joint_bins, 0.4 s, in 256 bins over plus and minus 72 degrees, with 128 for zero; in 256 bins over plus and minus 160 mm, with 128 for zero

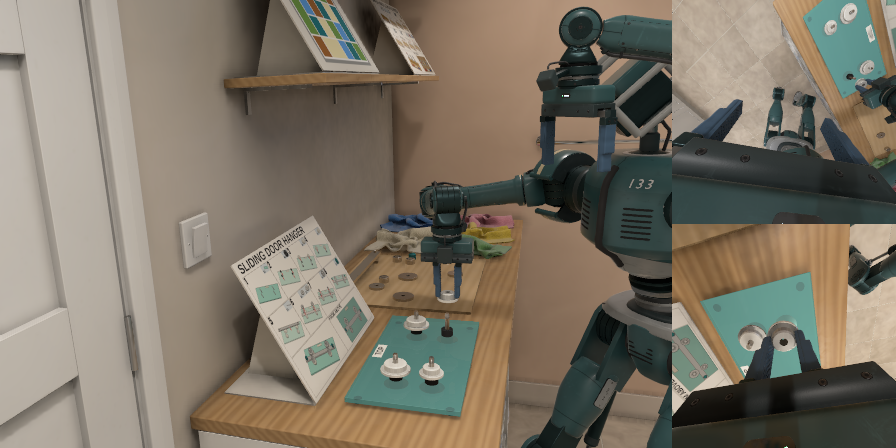R joints 78 43 -72 110 -95 101 17, 428 -166 115, 0 1 -100, -74 67 1, 31. L joints 156 25 -123 83 -35 102 -135, 389 148 434, 0 0 -100, 0 -100 0, 110. Torso joints 381. Base. Camera 1125 869 570, -38 -90 -23, -92 40 -5

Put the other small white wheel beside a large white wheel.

126 122 126 122 124 125 127 51 128 128 128 128 128 128 128 255 128 128 128 128
